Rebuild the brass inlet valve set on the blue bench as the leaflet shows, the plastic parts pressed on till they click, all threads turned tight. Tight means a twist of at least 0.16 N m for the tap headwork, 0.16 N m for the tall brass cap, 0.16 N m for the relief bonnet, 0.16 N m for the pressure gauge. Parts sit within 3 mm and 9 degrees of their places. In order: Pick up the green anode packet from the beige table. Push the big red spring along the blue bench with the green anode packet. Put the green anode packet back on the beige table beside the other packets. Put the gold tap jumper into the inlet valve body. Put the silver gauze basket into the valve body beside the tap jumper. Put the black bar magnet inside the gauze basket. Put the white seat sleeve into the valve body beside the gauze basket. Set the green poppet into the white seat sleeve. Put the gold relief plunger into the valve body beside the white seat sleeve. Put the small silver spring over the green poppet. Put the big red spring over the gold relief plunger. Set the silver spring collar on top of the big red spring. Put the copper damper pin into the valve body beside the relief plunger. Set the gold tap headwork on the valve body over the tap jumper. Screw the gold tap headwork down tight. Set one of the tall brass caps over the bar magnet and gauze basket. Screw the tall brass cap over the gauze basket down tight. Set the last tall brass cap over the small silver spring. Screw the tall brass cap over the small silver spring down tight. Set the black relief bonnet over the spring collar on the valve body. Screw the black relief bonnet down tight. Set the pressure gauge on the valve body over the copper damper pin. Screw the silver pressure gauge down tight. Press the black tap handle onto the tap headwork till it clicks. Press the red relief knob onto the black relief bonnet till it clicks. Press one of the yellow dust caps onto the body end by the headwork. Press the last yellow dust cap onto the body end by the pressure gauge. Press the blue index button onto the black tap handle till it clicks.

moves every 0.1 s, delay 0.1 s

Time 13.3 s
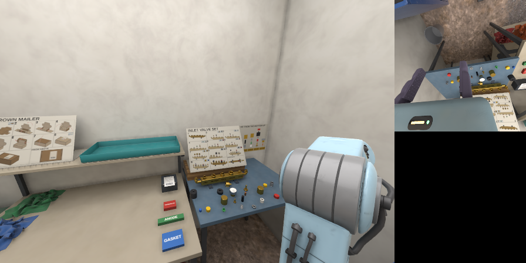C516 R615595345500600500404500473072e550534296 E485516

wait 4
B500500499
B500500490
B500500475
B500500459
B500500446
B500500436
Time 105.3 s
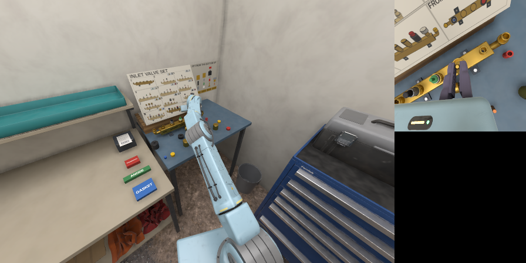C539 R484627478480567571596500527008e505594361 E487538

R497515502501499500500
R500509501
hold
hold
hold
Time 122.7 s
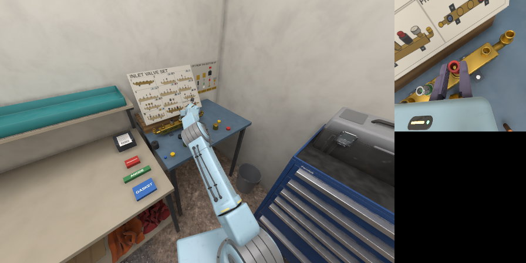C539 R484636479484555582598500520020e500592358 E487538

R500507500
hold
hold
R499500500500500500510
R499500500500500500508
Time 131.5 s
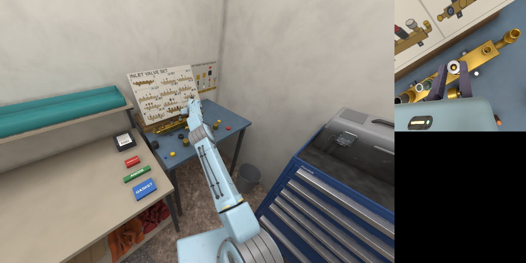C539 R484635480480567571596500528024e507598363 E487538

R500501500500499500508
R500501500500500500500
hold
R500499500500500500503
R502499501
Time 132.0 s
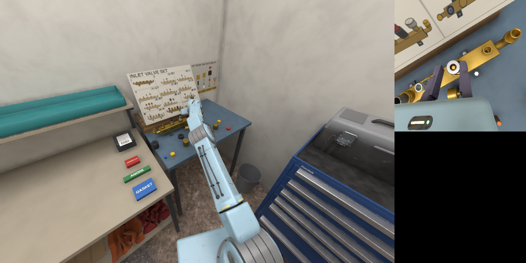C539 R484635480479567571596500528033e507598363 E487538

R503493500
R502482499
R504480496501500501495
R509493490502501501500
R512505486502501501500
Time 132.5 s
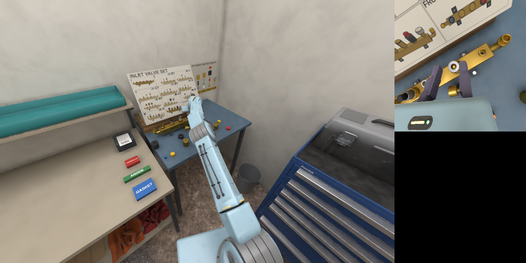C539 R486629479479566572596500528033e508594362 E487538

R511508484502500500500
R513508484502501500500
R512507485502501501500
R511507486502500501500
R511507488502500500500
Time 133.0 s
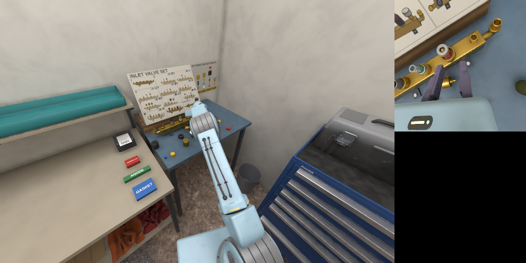C539 R492633471479563575596500527030e508577355 E487538

R510507487502501500500
R511507487502501501500
R511508488
R511508488501501500500
R509507488501501500500
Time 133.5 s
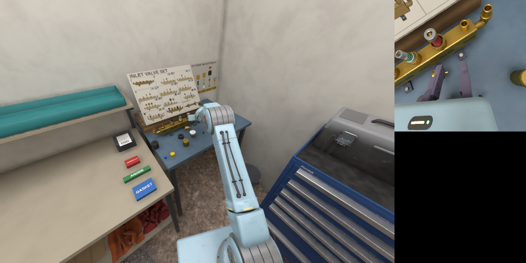C539 R498637464479560577597500526030e522569354 E487538

R510505488502500501500
R509505489502500501500
R509505490
R506505489501500501500
R509506489502500501500
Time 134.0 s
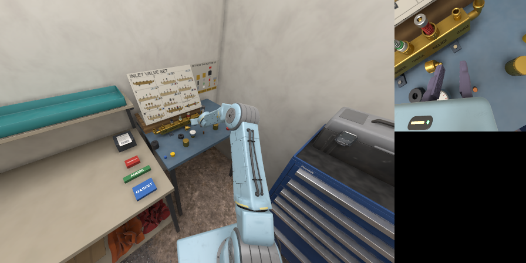C539 R503640458480558579597500525030e543567355 E487538

R513508486502501501500e528503499
R519514476504501501500e540505497
R524518469505501501500e550509496
R523518474504501501500
R513516483503500501500
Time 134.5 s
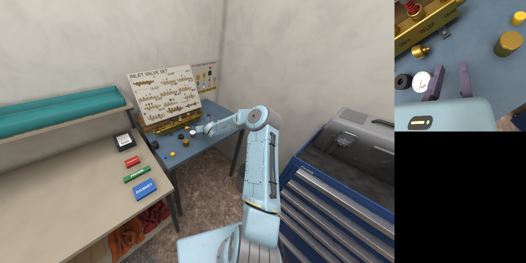C539 R513647446480552583597500523030e562570354 E487538

R506511491
hold
hold
hold
hold
hold
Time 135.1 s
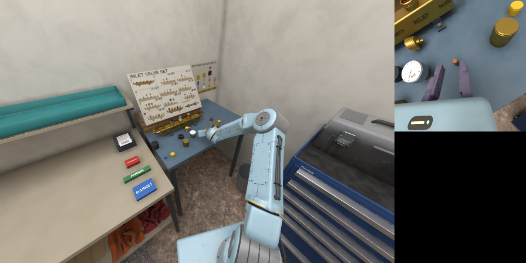C539 R516651443480550584597500523030e570573354 E487538

hold
R496503507500501500492
R493507513
R493512512500500500500
R496512507500499500492
R498509503
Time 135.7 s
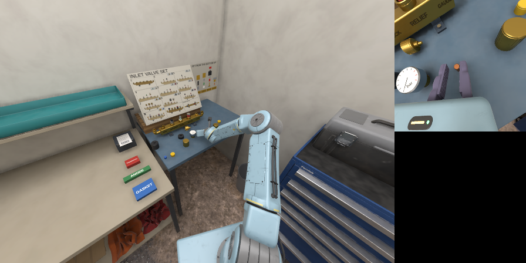C539 R513654447480550584597500523020e567577357 E487538

R498503500
R498500499
hold
hold
R500500500500500500484
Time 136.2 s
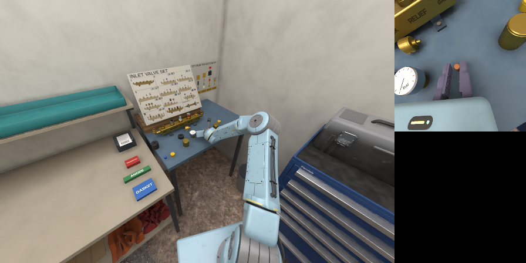C539 R512655447480550584597500523016e567579358 E487538

hold
hold
hold
R500499501
R498492506
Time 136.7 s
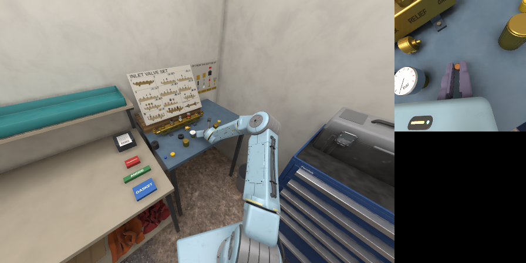C539 R512655447480550584597500523010e567579358 E487538

R495484513
R491478526500499500500
R488477538
R485477543500498500500
R485477542
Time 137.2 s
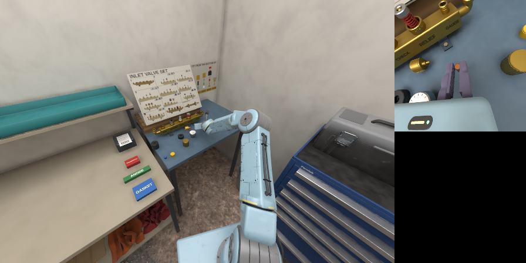C539 R508646460479550584597500525010e558576359 E487538

R488481535500498500500
R490486526
R493489521
R493488521501499500500
R492487523
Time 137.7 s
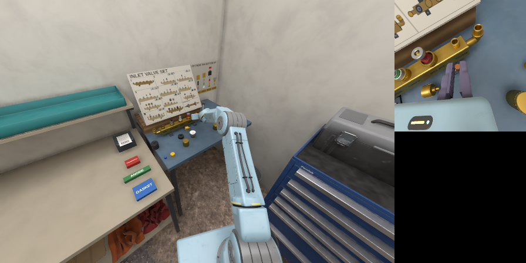C539 R502638476476550583596501527010e536579362 E487538

R492486524500499500500e464525506
R490486524500499499500e474534509
R492492523e485541511
R494503518e494541511
R495509512501499500500e499534509
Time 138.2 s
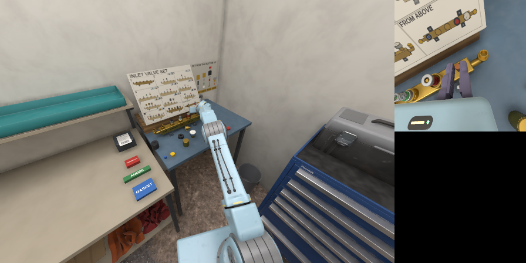C539 R497632489475551583596500529010e520594366 E487538

hold
R500501501
R500500500
hold
hold
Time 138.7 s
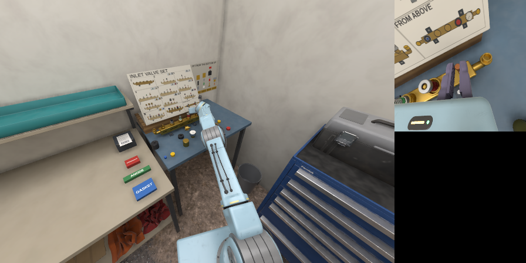C539 R496634491475550583596500529010e520602368 E487538

hold
hold
R502503500
R503506500
R503509500
R501510500
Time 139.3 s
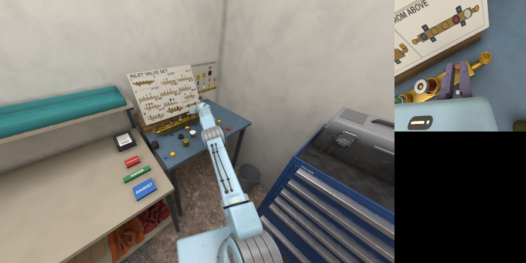C539 R497636491475550583596500529010e520603368 E487538

R499510500
R500510500
R500506500
hold
hold
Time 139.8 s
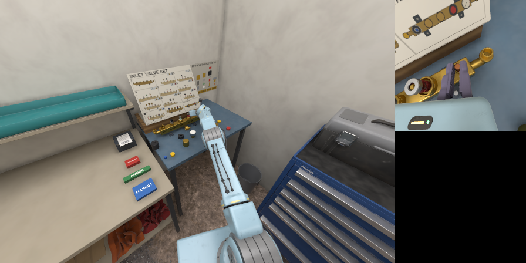C539 R497640491475550583596500529010e520604368 E487538

R500502500499500500510
R500502500499500500508
hold
hold
hold
hold
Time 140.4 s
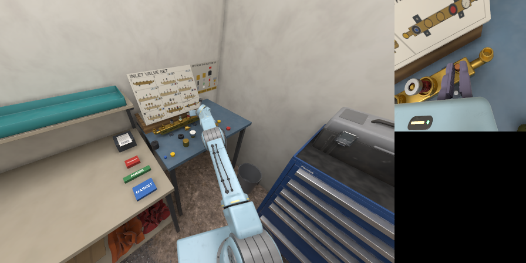C539 R497640491474550583596500529011e520605368 E487538

hold
hold
R499501500500500500503
R500501500
R501494500
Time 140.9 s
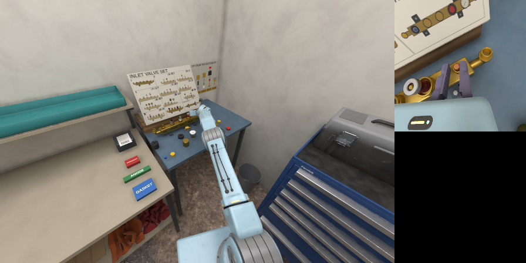C539 R497640491475550583596500529021e520604369 E487538

R501483500
R501477498501501503500
R499485493503504508500
R498495489505506511514
R497499490504505509500
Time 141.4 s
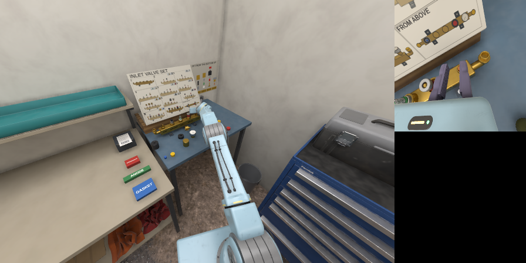C539 R497633489474546585596507526022e521597367 E487538

R498500493502504506500
R498502494501503505500
R499501494502503505500
R500500495502503505500
R499499494502503505500
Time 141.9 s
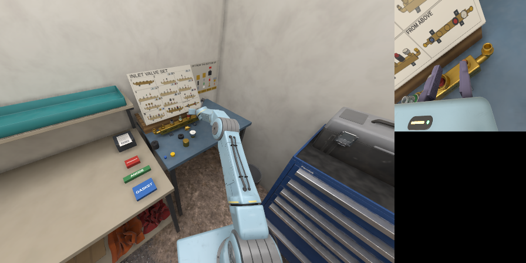C539 R496633485476539589597517519036e532589366 E487538

R498499492503504508500
R498499490504506511500
R497500488505506512500
R495499485506507513500e526511501
R497500484506509515500e523513501
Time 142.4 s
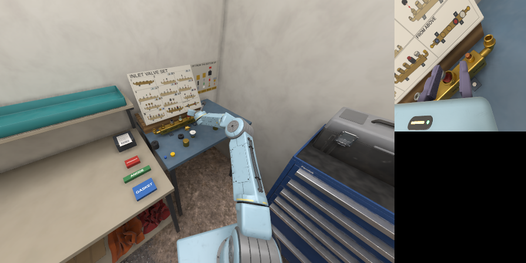C539 R495633479479529593594533511036e548592367 E487538

R496500483506509516500e519515502
R496502484505509516500e518520502
R496504484500509515500e514521503
R496505487494509513500e508516502
R497506490489508511500
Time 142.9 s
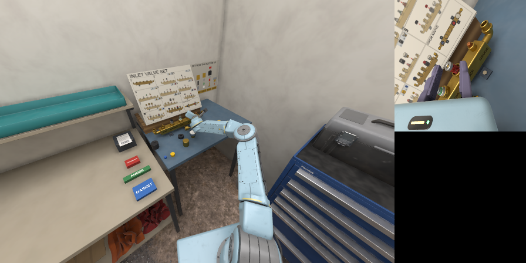C539 R494633470488520597582558498036e558600368 E487538

R496508492486506509500
R496507493484505508500
R496507493483505508500
R496507492484506508500
R497507492484506508500
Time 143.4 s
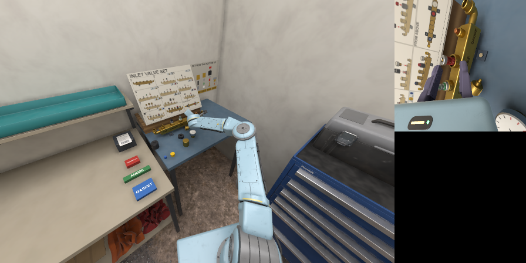C539 R492637466494544589570566472036e556598368 E487538

R496507492483505508500
R496506492483505509500
R495506492484506509500
R496507492484506508500
R495507492483505508500
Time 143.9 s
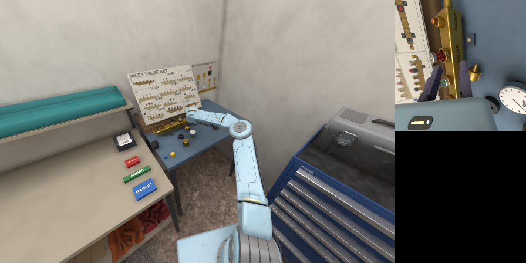C539 R490640462494569573555563445036e552595368 E487538

R496506492484505508500e492509504
R496506491484506508500
R496506491484506508500
R495505491484505508500
R496509492485505508500
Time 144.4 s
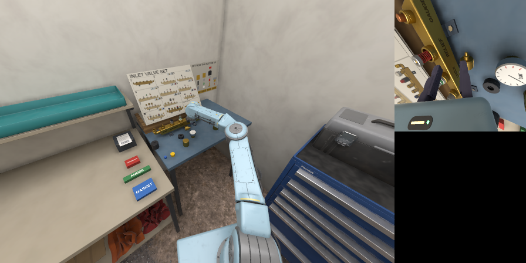C539 R487644457489586549540549423036e547599369 E487538

R497516495490503505500
R498519498494502502500
R500513499
hold
hold
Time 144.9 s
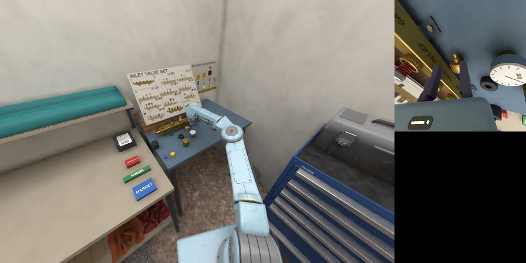C539 R486650455485592538534540415036e543604370 E487538

hold
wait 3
R496507504500500500490
R493515507
R493520508
R497517507500500500494
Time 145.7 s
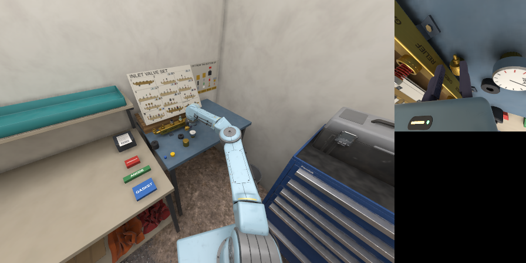C539 R485653456485592537534540415026e540606371 E487538

R498510505
R499503503
hold
hold
R500500501501500500480
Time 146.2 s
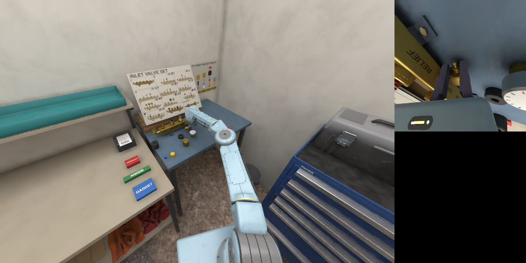C539 R484658459485592537534540415020e537610371 E487538

hold
R500500500
hold
R500499499
R500490499
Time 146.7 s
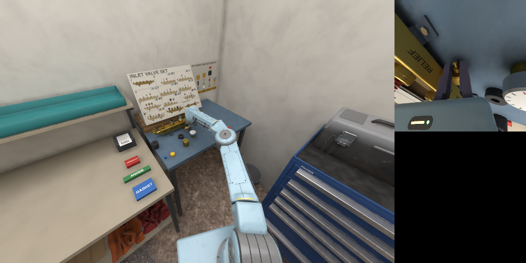C539 R484658459485591538534541415015e537610371 E487538

R500478498
R500465498
R500459499
R497458500502498499500e494483495
R494463499506496497500
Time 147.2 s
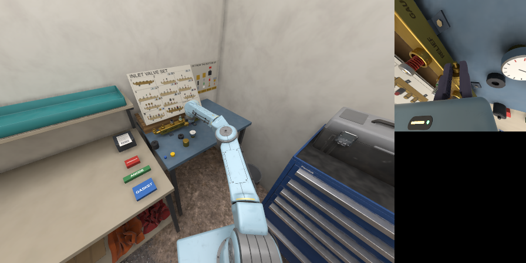C539 R484645458485591538534541415015e536603370 E487538

R491477499509493495500
R488487498512491493500
R486494498514490493500
R486494497514489493500
R486494497514489493500
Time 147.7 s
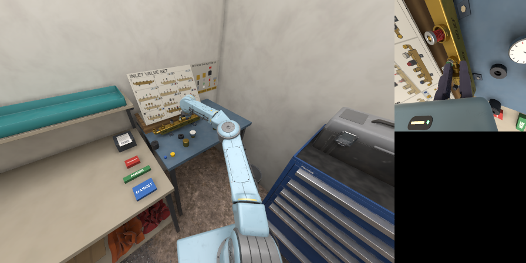C539 R478633457487584553549551429015e538595368 E487538

R485494497514490493500
R485494497514490493500
R485494497513490493500e503497499
R486493497513490493500
R486493497514489493500
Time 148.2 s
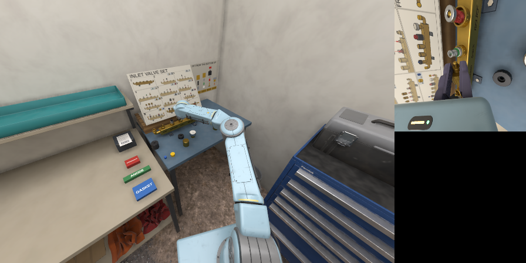C539 R470630456486570570568559455015e541591367 E487538

R485493497514489492500
R485494497514490493500
R484494496514490493500
R485494496514490493500
R484493496514490493500e501504501
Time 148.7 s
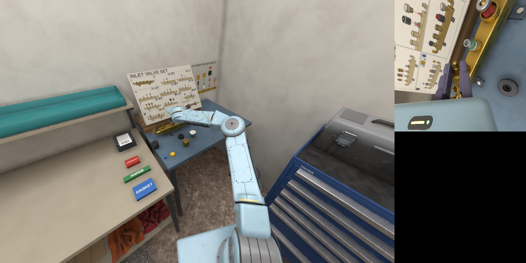C539 R462626454479552583581556485015e541589366 E487538

R484493496513490493500
R485493496513489493500
R485494496514489492500
R485494496514490492500
R484494495514490493500
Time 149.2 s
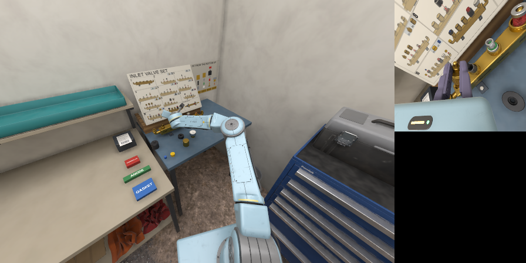C539 R454623451468533589588544515015e541591367 E487538

R484493495514490493500
R485493496514489493500
R484494495513489493500
R485494495513490493500
R484494494514490493500
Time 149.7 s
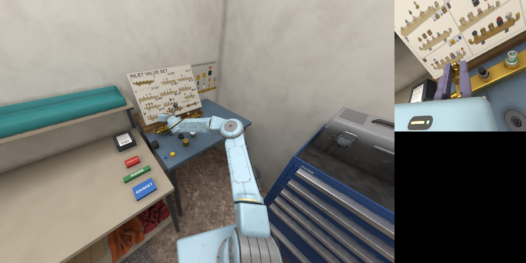C539 R445619449454515587587525542015e541594368 E487538

R484495495514490493500
R485504495513490493500
R487515495511491494500
R493523497507495497500
R498525499
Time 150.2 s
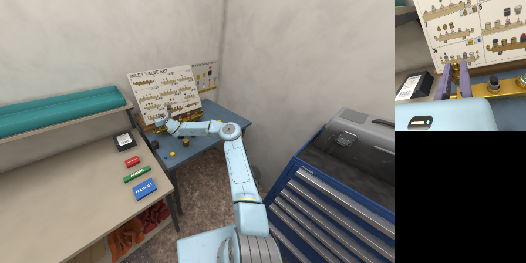C539 R437620446440502580580502560015e541601370 E487538

R500517500
hold
hold
hold
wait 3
R501503500
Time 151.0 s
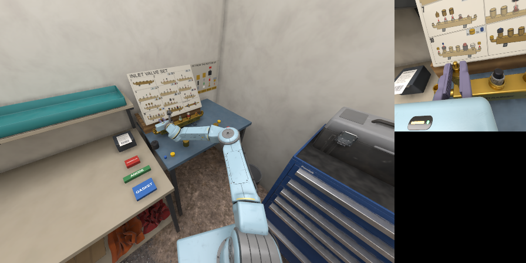C539 R437627445439500579579500561015e541608371 E487538

R502506500
R502509500
R501509500
R500510500
R500508500500501500500
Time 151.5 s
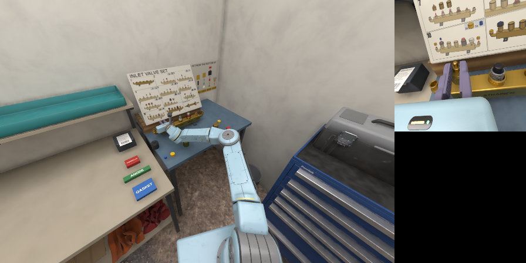C539 R437631445439500579579500561015e541611371 E487538

R500505500500507500500
R499503499500513500500
R499503499500510500500
hold
R499503500
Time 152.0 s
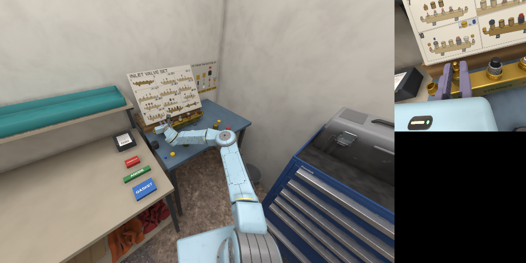C539 R438633445450499586586500550015e538613372 E487538

hold
R499503500499500500510
R499503500499500500507
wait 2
R499501499500500499503
R500501500
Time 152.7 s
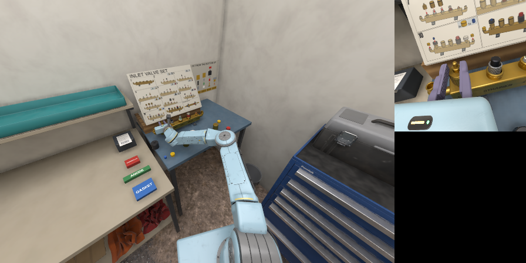C539 R438633446450500587587500550022e537613372 E487538

R501500500
R501491501
R501482501499500500500
R505485502496500498500
R508498503494500497515
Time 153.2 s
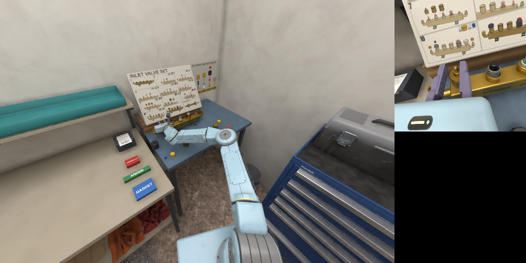C539 R438629446450500587587500550025e538610371 E487538

R507511502496500498500
R502521501
R500524500
R500521500500500500497
R503512501
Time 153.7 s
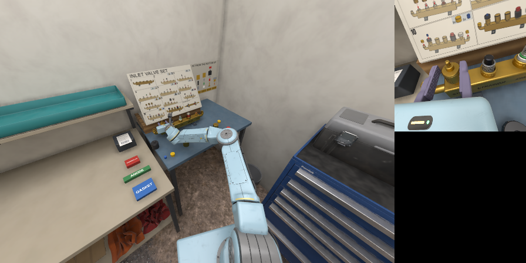C539 R441635447450507586587500550040e539610371 E487538

R503504505
R495501519
R487500530
R484500520
R489500501
